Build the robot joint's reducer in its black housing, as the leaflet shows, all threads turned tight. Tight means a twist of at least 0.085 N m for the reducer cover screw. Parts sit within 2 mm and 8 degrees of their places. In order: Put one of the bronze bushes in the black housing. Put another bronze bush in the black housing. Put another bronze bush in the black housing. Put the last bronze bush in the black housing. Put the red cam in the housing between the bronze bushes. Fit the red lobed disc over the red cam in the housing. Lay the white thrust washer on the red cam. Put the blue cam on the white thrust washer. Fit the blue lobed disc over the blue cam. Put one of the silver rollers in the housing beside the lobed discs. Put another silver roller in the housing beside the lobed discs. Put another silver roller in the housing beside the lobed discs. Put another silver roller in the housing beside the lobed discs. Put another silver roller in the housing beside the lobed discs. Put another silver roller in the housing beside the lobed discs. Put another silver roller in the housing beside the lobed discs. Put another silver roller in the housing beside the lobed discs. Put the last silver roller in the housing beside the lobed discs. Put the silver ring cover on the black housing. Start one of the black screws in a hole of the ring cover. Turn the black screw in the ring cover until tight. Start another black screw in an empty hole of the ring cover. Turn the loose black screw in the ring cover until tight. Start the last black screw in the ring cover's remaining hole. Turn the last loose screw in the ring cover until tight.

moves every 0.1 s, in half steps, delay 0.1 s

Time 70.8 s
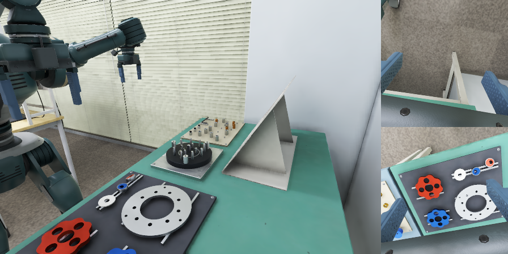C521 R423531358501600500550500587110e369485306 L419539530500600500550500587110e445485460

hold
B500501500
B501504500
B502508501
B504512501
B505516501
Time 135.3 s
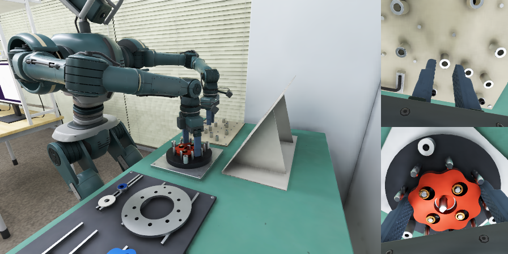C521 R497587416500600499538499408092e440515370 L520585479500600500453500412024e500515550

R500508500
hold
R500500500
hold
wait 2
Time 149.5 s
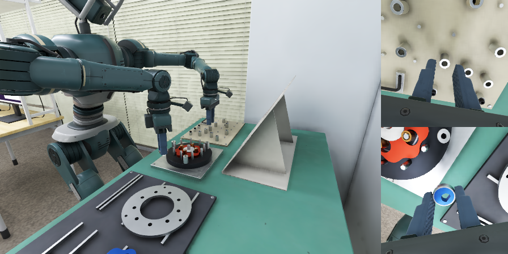C521 R476577399500600500530500404029e420509350 L519585479500600500453500412024e500515550

R573502571
R562502562
R542508540
R523516520
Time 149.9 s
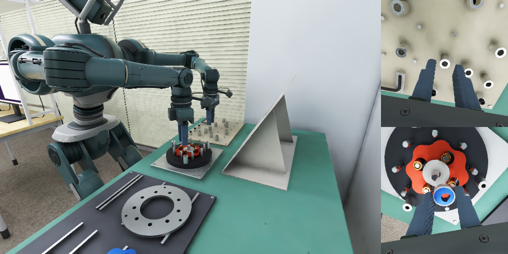C521 R490578413500600500530500404029e436511364 L520585479500600500453500412024e500515550

R509514506
hold
hold
hold
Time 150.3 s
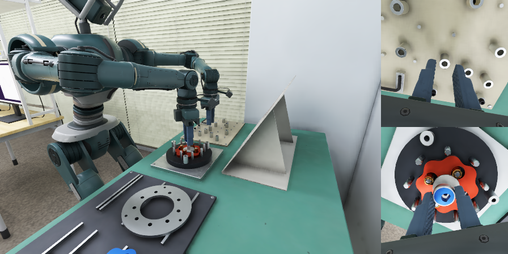C521 R494580417500600500530500404029e438512367 L519585479500600500453500412024e500515550

R500502500
R500504500500502498500
R500508500
R500510500500502498500
R500510500
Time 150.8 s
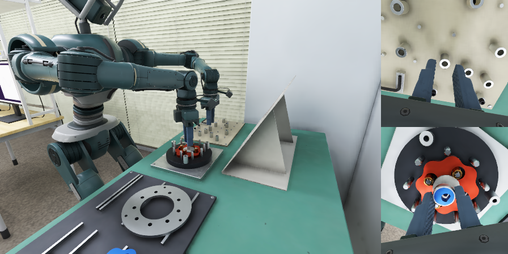C521 R494581417501600500529500404029e438512367 L519585479500600500453500412024e500515550

R500510500
R500512500
R500512500
R500512500
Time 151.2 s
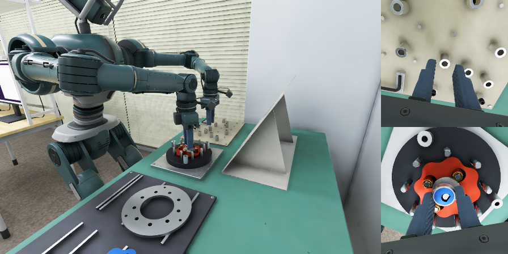C521 R494583417502600501528500404029e438514367 L519585479500600500453500412024e500515550

R502512500
R502508500
hold
R500500500
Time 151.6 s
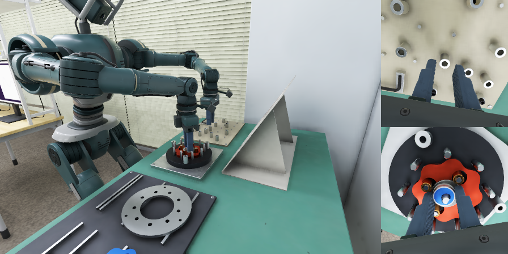C521 R494585417501600501528500404029e438515368 L519585479500600500453500412024e500515550

hold
hold
R500500500500500500510
R500500500500500500507
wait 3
